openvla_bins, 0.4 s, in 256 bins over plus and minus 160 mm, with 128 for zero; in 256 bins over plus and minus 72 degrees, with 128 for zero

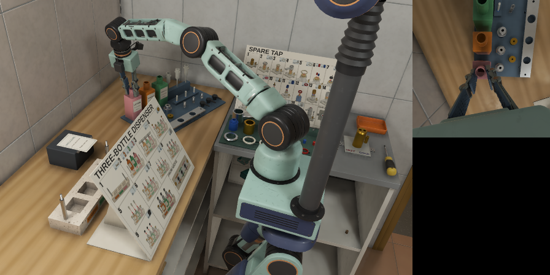R -302 -191 1523, 2 67 75, 92 28 -28, 26. Base. Camera 1722, 7 -82 -57

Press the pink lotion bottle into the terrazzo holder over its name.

128 123 125 128 128 128 31 128 128 128
